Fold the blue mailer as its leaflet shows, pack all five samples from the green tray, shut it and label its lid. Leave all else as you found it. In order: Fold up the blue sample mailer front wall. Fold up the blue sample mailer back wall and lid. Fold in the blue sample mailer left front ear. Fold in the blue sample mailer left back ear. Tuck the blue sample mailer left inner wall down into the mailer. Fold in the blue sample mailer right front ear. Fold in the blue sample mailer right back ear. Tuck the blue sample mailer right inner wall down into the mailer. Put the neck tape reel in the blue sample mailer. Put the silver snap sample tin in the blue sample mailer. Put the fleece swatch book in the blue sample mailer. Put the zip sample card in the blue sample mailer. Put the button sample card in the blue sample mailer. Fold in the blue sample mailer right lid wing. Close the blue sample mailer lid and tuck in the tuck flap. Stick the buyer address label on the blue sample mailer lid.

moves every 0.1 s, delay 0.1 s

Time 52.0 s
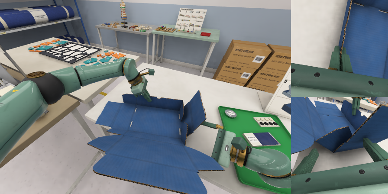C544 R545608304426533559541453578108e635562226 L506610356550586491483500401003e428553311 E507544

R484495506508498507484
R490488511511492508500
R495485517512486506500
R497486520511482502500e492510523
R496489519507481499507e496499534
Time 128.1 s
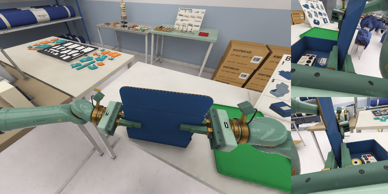C544 R527577298402508520519492598009e632564237 L496585305598508484484509402009e380561281 E507544

R500499500
hold
hold
L500500498500502501540
L500500498500502501540
L500500498500502500540
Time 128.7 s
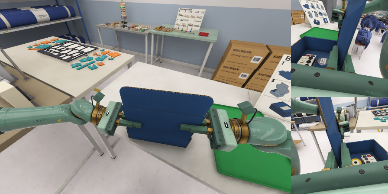C544 R527577298402508519519491598009e632564237 L496585304598508484484509402023e380561281 E507544

R500499499500500500500 L500499500500502500531
hold
hold
L490499501
R499500500 L472496504
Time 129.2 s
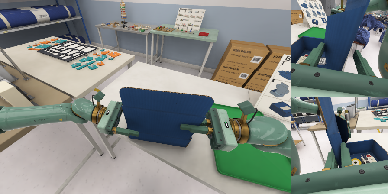C544 R527577298402508519518491598009e632564237 L496585304598508482481509402070e381560282 E507544

L459493507e480483479
L456490507500500501500
R501500504496500501500 L460480506501499507460
R503500513488500502500 L467464502501499515460
R504500519482500503500 L481451500502499522460
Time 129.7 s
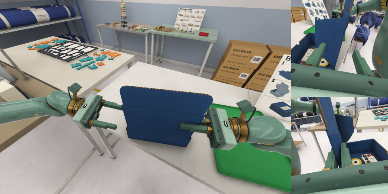C544 R527577300402508518518499598009e632565239 L474576307597519484482508402034e370548269 E507544

R504501521480500503500 L498448500503498526466
R504503521480501503500 L518452504504498525500
R504505520479501504500 L537461509505498522500
R504507519478501504500 L550470512505498519500
R504507518478500504500 L553474512505498517500e547456549
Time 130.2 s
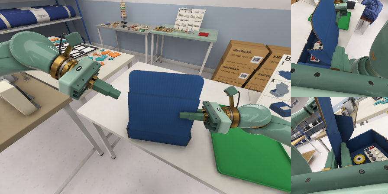C544 R529579311401508515517536592009e629565247 L486554310581557489482507402000e378532282 E507544

R503506513483500503500 L554479514505499514500e554457543
R502503506491501502500 L555489518503499509500e557466537
L556499521502499505500
R500499500 L555507523
R500500501499500500500 L549511528500500501500
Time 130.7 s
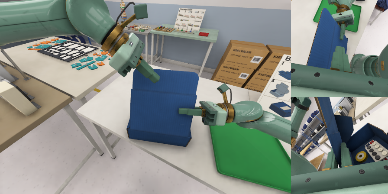C544 R530581314401508514516549585009e627566250 L511549319571570493482509402000e401518298 E507544

R500501502497500501500 L538512535498499502500
R501502504494500501500 L526517540496499505500
R501503505492500502500 L518528541496499508500
R500504506490500502500 L513541537496499511500
R499505505490498502500 L509550529496500513500
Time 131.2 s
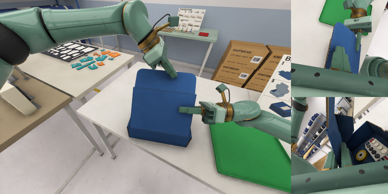C544 R531583317401508515517558579009e627566251 L526559337564576489482501402000e426520308 E507544

R499505505490497502500e496499510 L505553520496500513500
R499505505490497502500e496499510 L502552510496500512500
R499504505491498503500e495501509 L499546500496500510500
R498503504492499503500 L498541493496500507500
R499503504492499502500 L498534489496500505500
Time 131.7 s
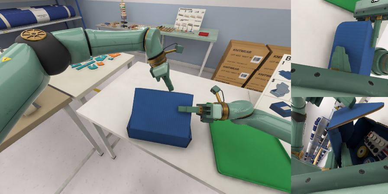C544 R531587320401507512514574565009e625566254 L528582343547586481483488402000e444528311 E507544

R500504505491499503500 L498529489496501503500
R500506507489500503500 L499524492496501501500
R500508508488500503500 L499521497495500500500
R501509507487501503500 L500518500495500500500
R501510507487501503500 L502514503
